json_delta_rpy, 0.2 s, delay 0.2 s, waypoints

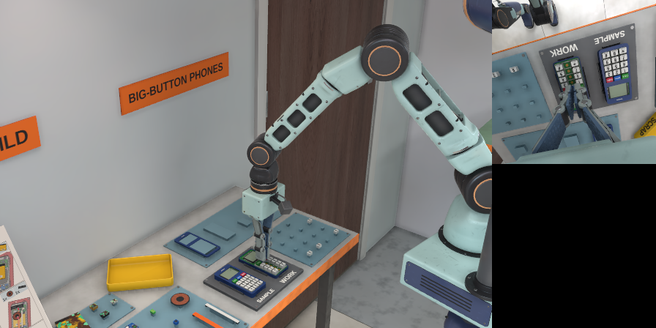R 422 277 45, 0 0 -100, -18 98 0, 3. Base. Camera -467 1121 898, 67 -59 -44, -66 -75 0

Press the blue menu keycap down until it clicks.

{"arm": {"position": {"x": 0.6, "y": -0.8, "z": -1.5}, "rotation": {"roll": -0.4, "pitch": 0.3, "yaw": -0.7}, "grip": 0.00}, "base": {"forward": 0.0, "left": 0.2, "turn_left": 0.0}}
